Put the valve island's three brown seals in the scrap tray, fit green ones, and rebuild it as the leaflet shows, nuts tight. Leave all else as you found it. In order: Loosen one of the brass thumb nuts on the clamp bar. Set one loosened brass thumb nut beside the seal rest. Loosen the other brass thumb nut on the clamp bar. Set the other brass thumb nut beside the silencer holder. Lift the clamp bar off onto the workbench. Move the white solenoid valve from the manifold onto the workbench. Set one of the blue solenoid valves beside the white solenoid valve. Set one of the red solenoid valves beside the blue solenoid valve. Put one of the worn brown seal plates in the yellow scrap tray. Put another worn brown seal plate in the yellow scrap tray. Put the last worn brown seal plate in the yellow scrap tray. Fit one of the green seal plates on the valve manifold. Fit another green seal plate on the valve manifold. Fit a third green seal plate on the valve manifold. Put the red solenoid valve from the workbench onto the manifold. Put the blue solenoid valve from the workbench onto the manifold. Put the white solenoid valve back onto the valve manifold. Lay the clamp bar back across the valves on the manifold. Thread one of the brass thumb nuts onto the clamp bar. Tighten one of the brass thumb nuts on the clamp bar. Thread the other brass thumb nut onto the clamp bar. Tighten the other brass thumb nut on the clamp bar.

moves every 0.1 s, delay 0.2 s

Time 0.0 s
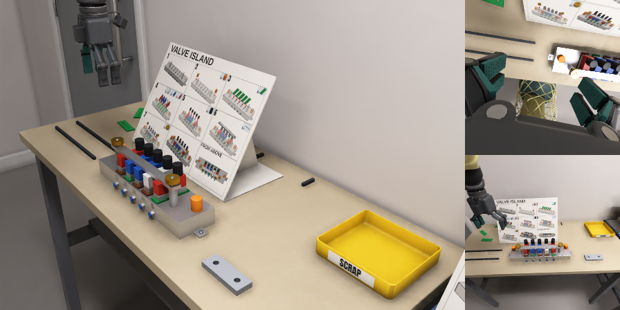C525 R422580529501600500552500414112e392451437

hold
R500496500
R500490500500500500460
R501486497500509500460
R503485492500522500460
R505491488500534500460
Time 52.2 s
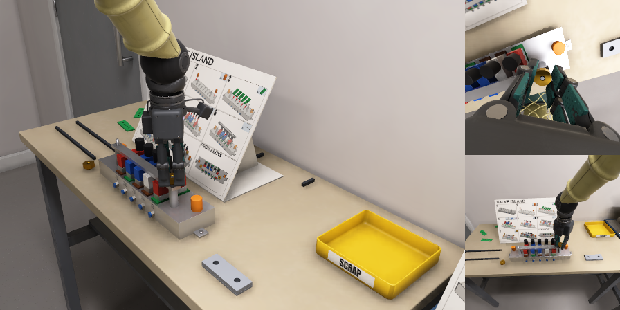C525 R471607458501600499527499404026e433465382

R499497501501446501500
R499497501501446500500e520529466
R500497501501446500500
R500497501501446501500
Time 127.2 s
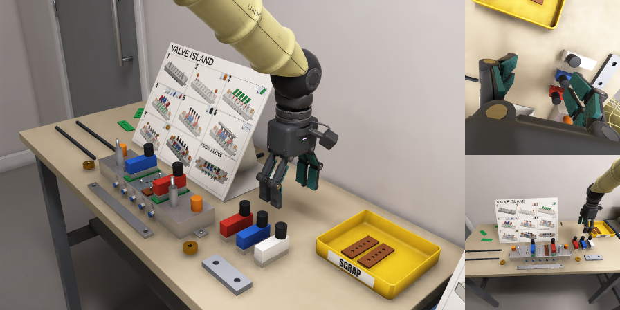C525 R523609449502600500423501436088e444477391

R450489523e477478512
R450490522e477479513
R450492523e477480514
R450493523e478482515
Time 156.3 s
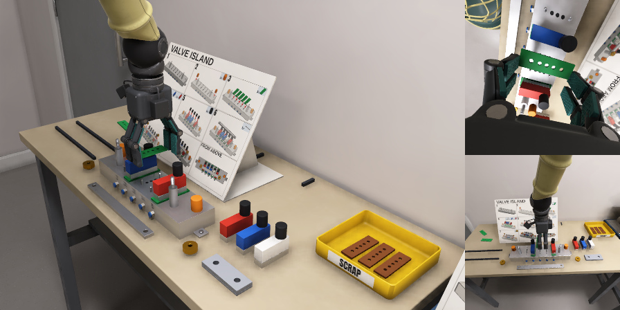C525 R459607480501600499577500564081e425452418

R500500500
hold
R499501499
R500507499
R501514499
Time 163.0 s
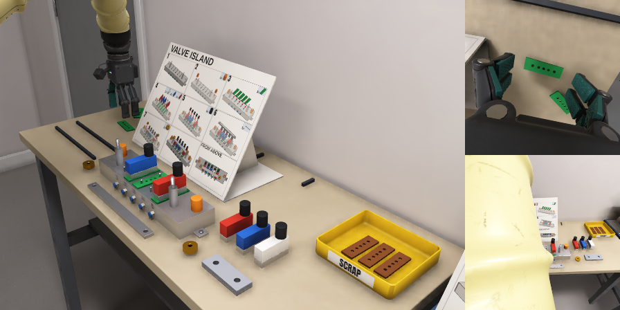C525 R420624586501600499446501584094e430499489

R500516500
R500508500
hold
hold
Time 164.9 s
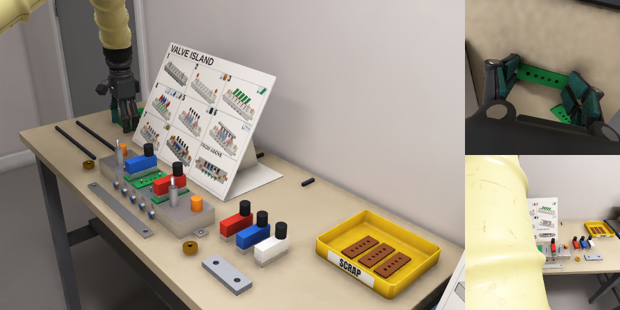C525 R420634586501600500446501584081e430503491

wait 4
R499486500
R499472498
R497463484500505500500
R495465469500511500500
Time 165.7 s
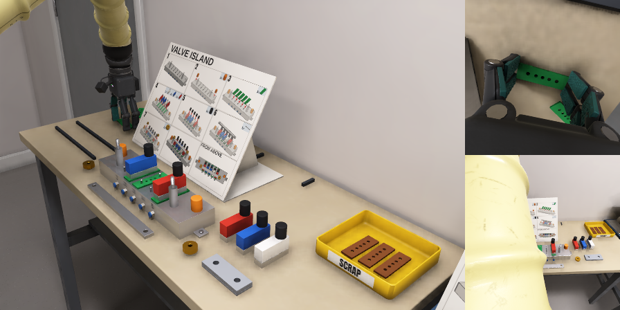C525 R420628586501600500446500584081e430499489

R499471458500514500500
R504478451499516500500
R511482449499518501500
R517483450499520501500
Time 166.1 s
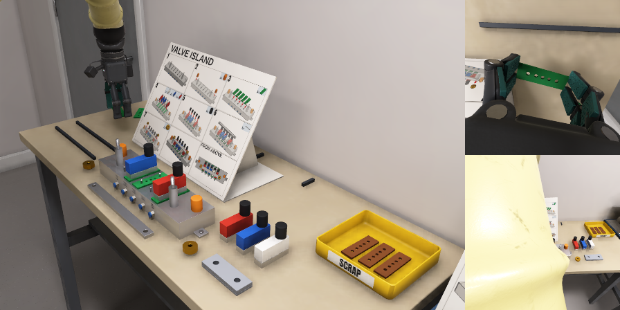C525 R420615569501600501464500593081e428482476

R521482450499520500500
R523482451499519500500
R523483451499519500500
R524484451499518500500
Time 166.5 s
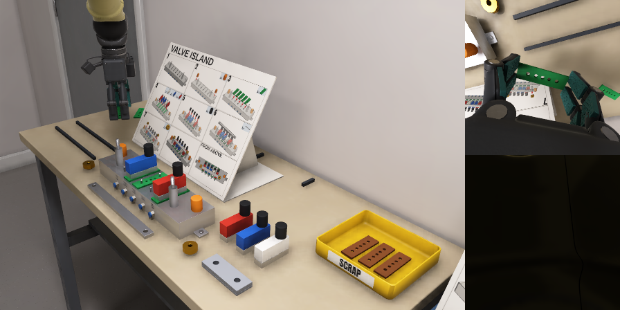C525 R428608548501600501493499600081e428469458

R524487451499518500500
R524491450499520500500
R524495449499520500500
R525497449499519500500
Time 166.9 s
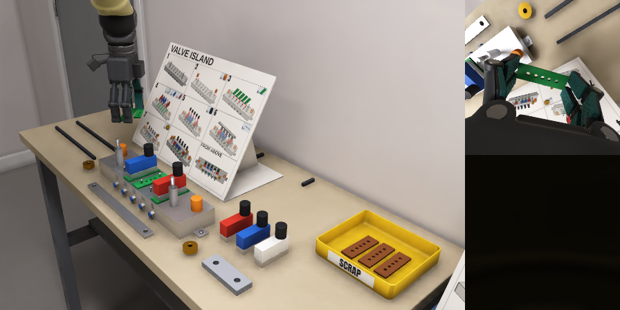C525 R438602526501600501521499598081e427459441

R525498449499519500500
R524498450499519500500
R524498450499520500500
R524498450499520500500
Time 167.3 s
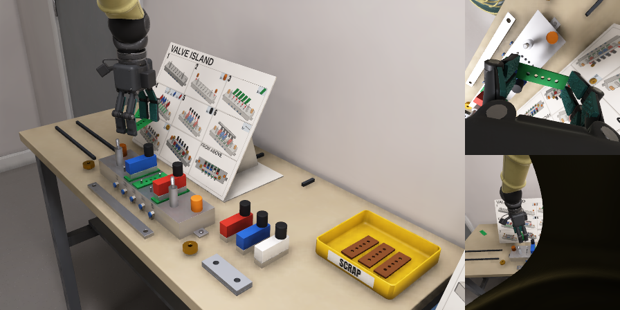C525 R449601504500600501548499588081e426454426

R524498450499519500500
R524500452499518499500
R518508463499514499500
R512516477499509500500
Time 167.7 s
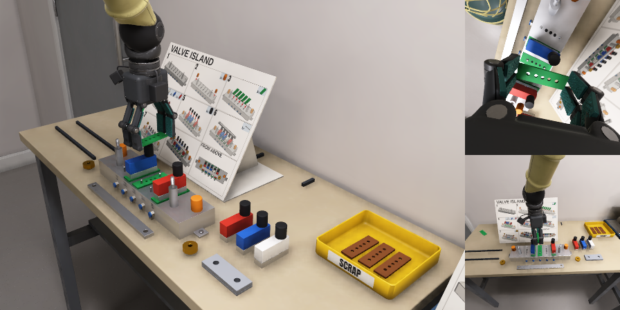C525 R459600482500600501571499570081e425451412

R506519489498505500500
R502515496
R499507499
hold
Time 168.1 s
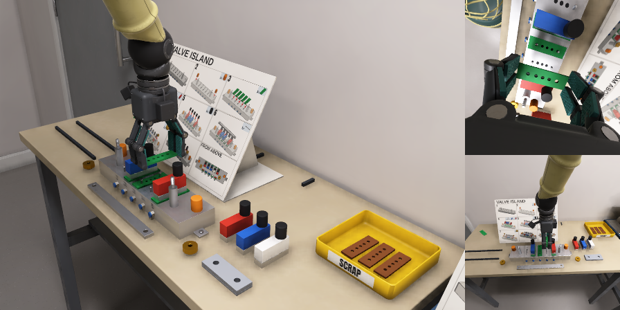C525 R462607476500600499577500564081e427452414

hold
hold
R500507501
R500515501
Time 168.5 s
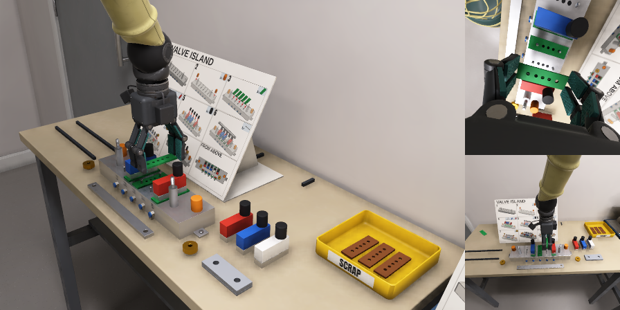C525 R462607476500600499577500564081e427452415

R501521500
R500523500
R500520499
R500516499
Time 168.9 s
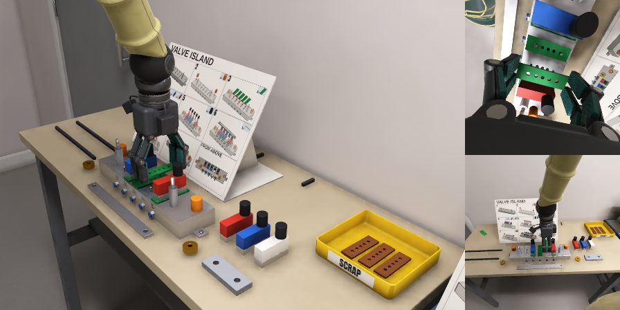C525 R462616476500600499577500564081e431456421

R499512500
R499510500
R500508500
R500507500
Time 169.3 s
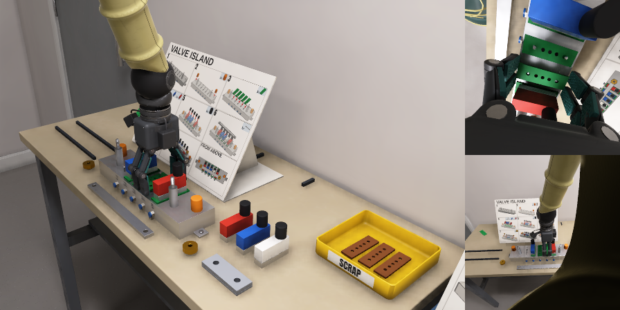C525 R462622476500600499577500564081e433459425

R500504500
hold
R500501500500500500500
hold
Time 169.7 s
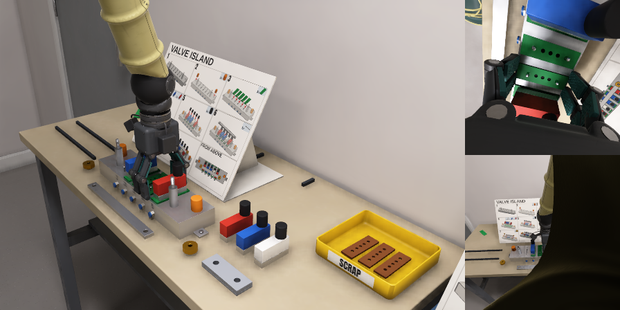C525 R462623476501600500577500564081e434460427

R499501501
R500501501500500500514
R500501500500500500508
hold
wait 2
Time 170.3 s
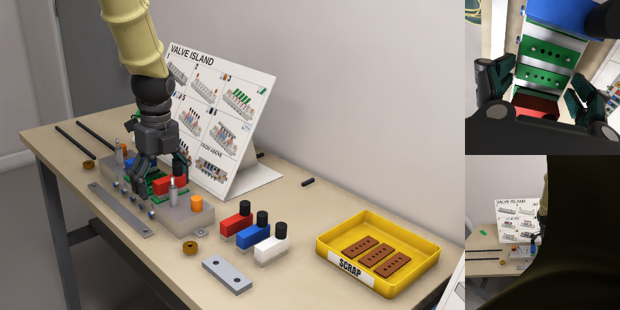C525 R462624476501600500577500564089e434460427

hold
R500486500
R500471500
R499458500
R497453503500500500505
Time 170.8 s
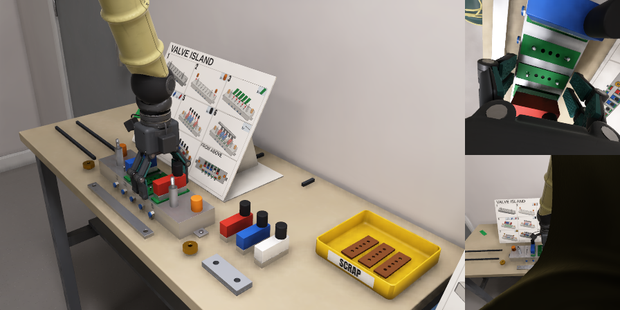C525 R463620476501600500577500564089e431457422

R491461515500497500500
R484474528499494500500
R478489539499493501500
R474498545500492501500
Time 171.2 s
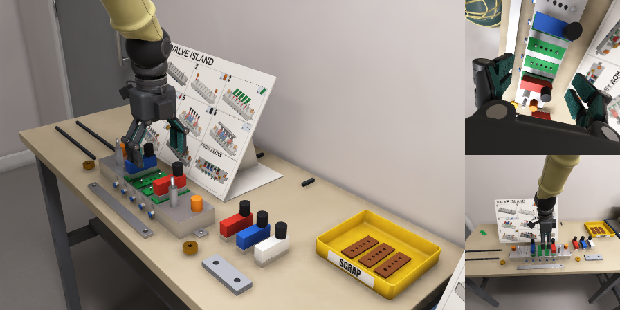C525 R460602480501600500575499566094e423450415

R473502546500492500500
R473502546500491500500
R472502547501491500500
R472502546501491501500
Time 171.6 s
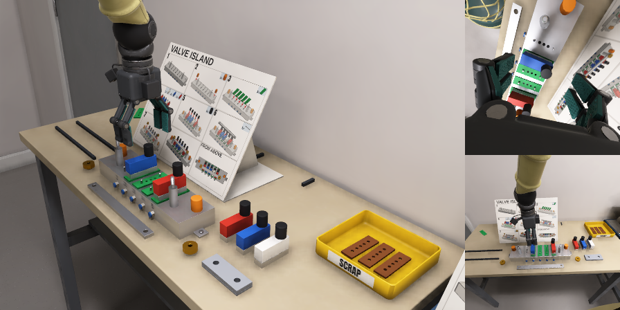C525 R449601499501600499567500574094e421451429

R473503546501491501500
R473503547501492500500
R472504547501492500500
R472504546500491500500
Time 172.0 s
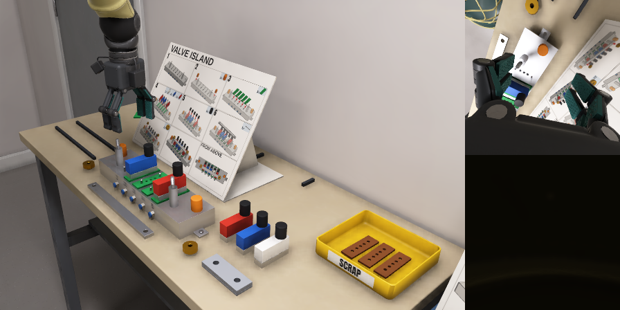C525 R438602519501600499556500583094e418455444

R473505546500491501500
R474506546501492501500
R478507546501492500500
R481507548501491500500
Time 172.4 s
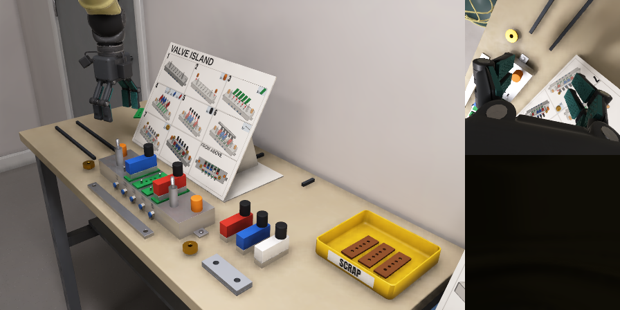C525 R426604540501600498545501589094e416460459

R487507551501491500500
R493507552501491500500
R500507552501491500500
R504507553501491500500
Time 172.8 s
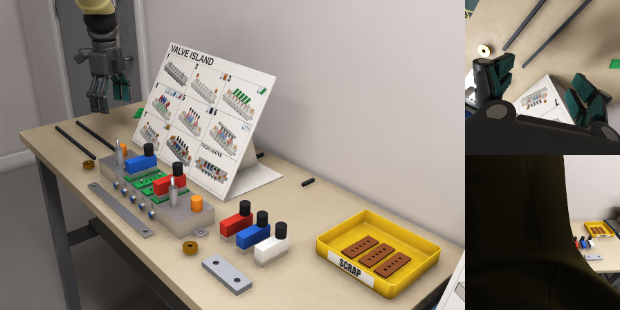C525 R419607561501600499533501594094e415470474

R508507552501492500500
R509507552501492500500
R509506552501492500500
R509507552501492500500
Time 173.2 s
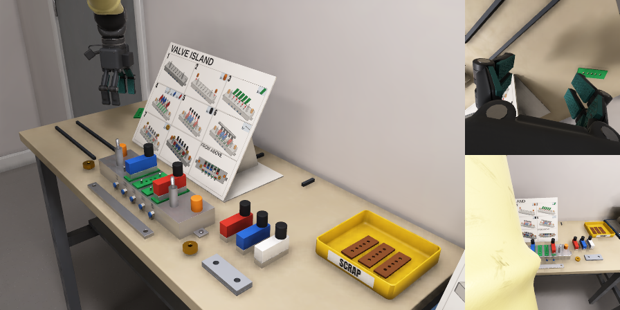C525 R421610584501600499520501598094e417485488

R509508549501492500500
R509509544501492500500
R506514531501495499500
R503518517502498499500
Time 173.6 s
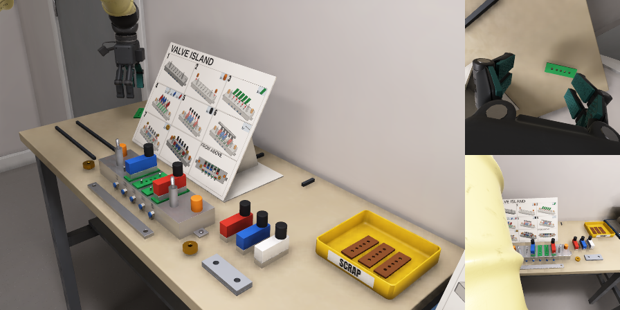C525 R424613606500600498508502600094e417503501

R502515507
R502508501
R500503500
R499501500
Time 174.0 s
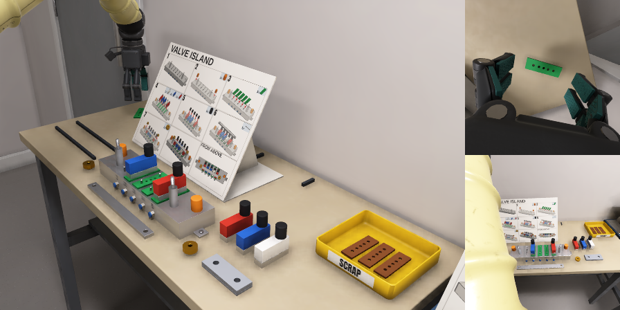C525 R426619613500600500504500600094e417509505

hold
R501500499
hold
hold
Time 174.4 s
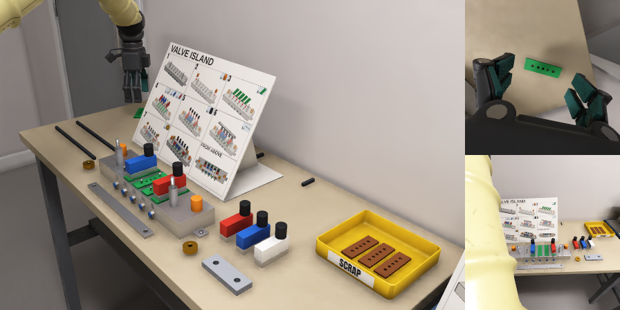C525 R425620613501600500505500600094e417509505

R502507502
R504516503500499500500
R503525502
R501528500
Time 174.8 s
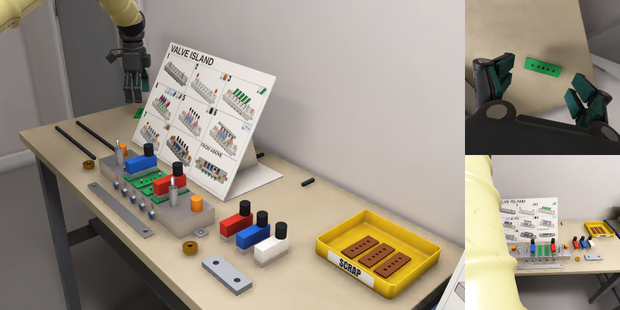C525 R426622613501600500504500600094e417512506

R499524499
R499516500
R500508500
R500502500
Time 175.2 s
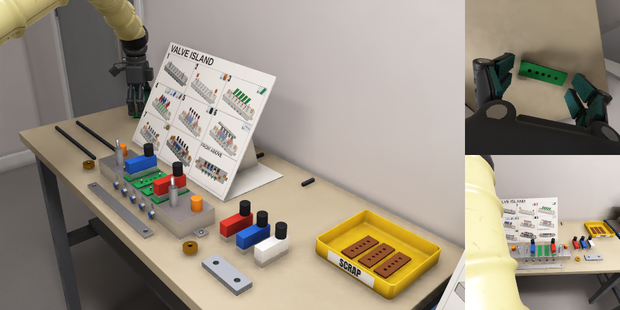C525 R427632613501600500504500600094e418517508

hold
hold
R500500500500500500460
R500500500500500500460
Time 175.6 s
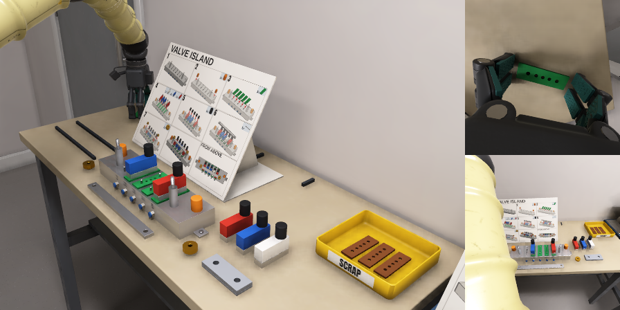C525 R427634613501600500504500600094e418518508

R500500500500500500460
R499501500499500500460
R499502500499500500490
R500501500500500500490
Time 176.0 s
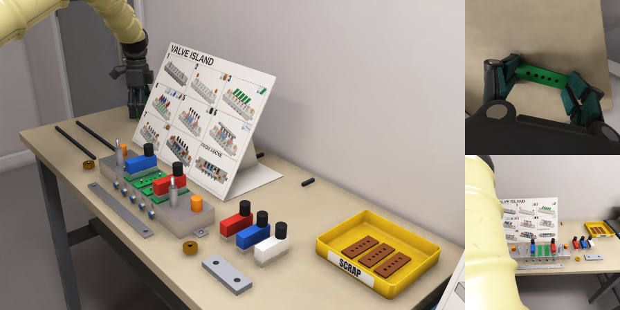C525 R427634613501600500504500600081e418518508

R500501500500500500490
hold
hold
hold
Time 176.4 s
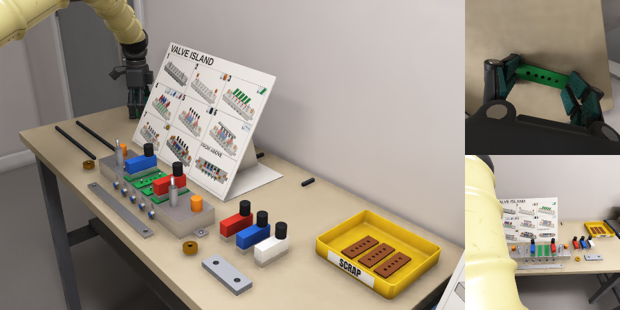C525 R427634613501600500504500600081e418518508

hold
R500487500
R499473497
R497465484500503500500
R493468468500507500500
R492476456500509500500
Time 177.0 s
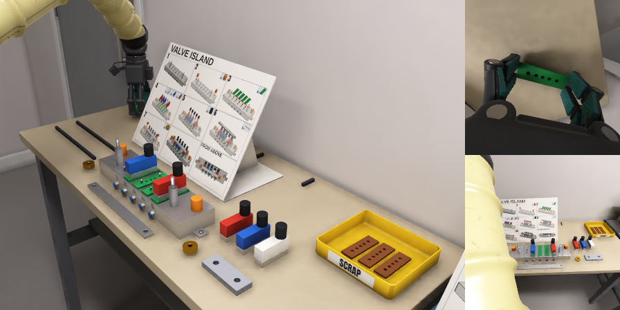C525 R426626612501600500504500600081e417510505

R490484449499510501500e504455469
R490488445499511501500e503458467
R491489445499511500500
R491489445499511500500
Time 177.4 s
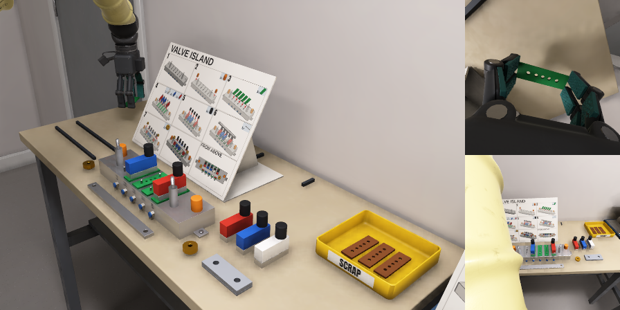C525 R423617593501600501518499598081e418489491

R491488446499511501500
R494488445499511501500
R499488444499512501500
R505488445499512500500
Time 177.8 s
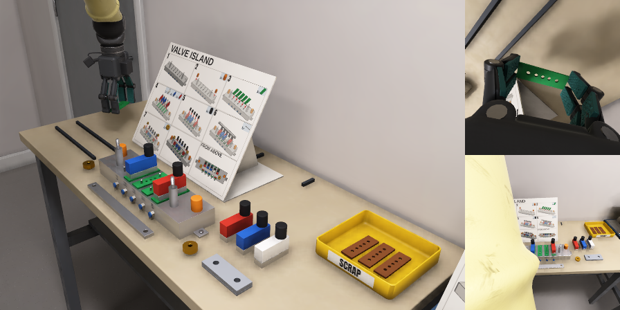C525 R419612569501600501534499594081e415473477

R511489446499511500500
R516489448499511501500
R520489449499511501500
R523489451499511500500
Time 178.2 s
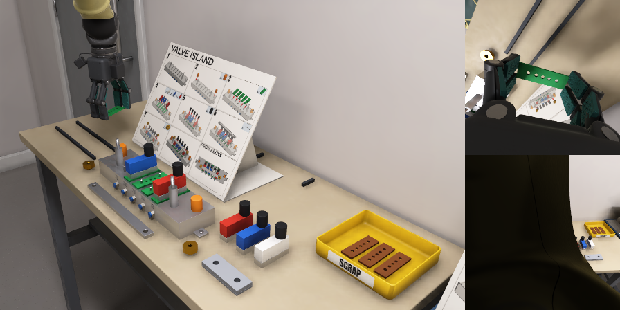C525 R422607546501600501549499587081e414461461

R523489451499511500500
R524490450499511500500
R525492449499511500500
R524494451499511500500
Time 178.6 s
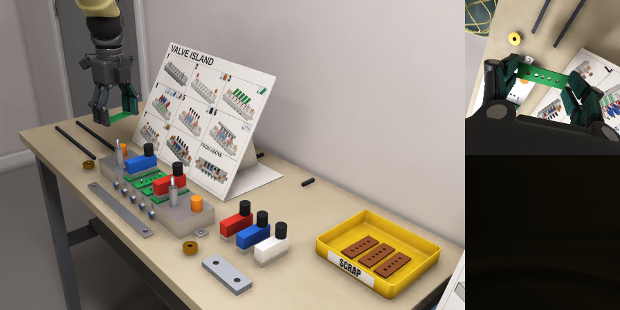C525 R431603524500600501563499578081e416453444

R522496454499511500500
R518505464499509499500
R512515475499506499500
R506518488
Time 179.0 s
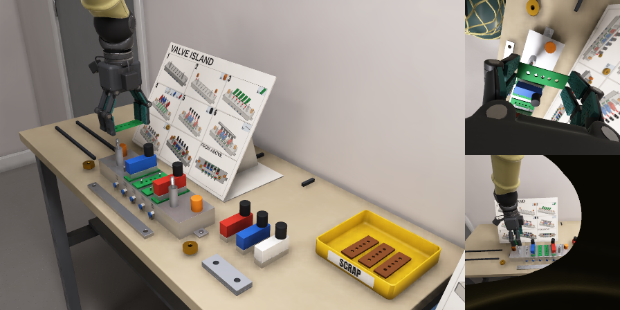C525 R441601504500600501575499567081e417450431

R502514497
R500508499
hold
hold
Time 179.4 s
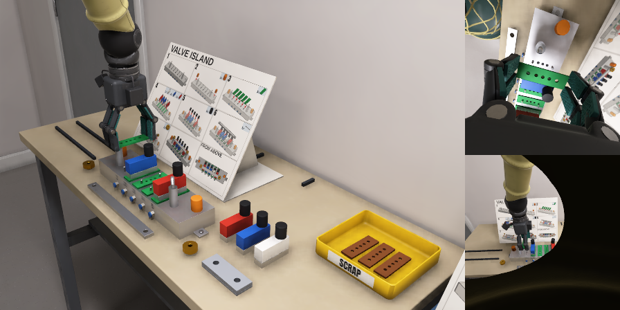C525 R443607499501600500577500564081e418451434

hold
R500507501
R501514502
R501521501
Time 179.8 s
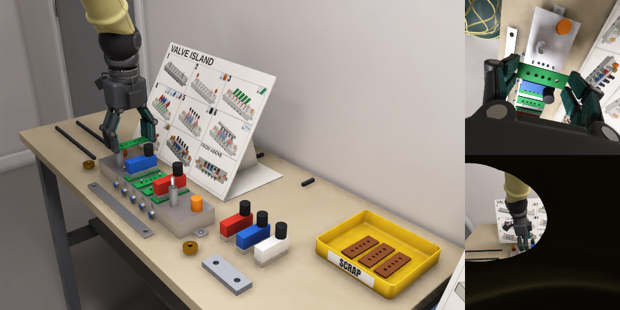C525 R443608499501600500577499564081e419452435

R500523500
R500520500
R500515500
R500512500
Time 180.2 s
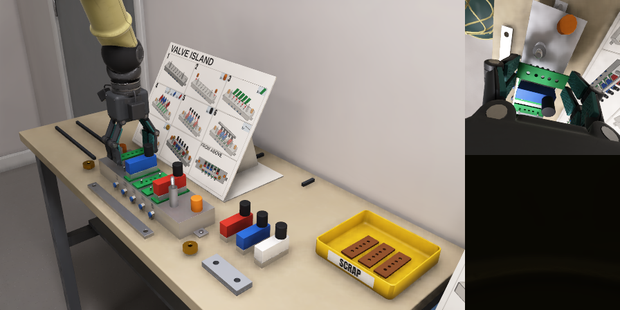C525 R443617499501600500577500564081e422456442

R499510499
R499509500
R500508500
R500504500
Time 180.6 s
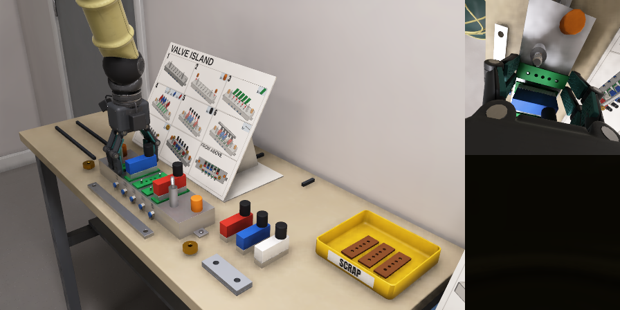C525 R443622499501600500577499564081e423459446

hold
hold
R500501500500500500514
R500501500500500500508
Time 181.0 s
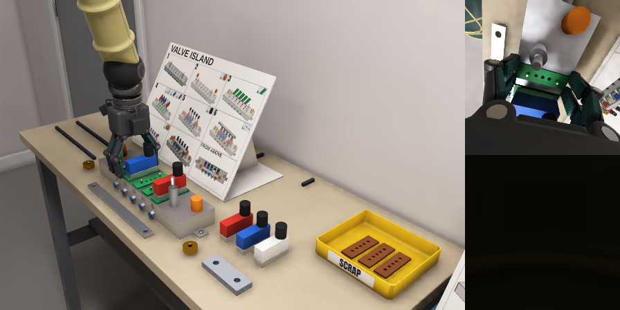C525 R443623499501600500577500564081e424459446

hold
hold
hold
hold
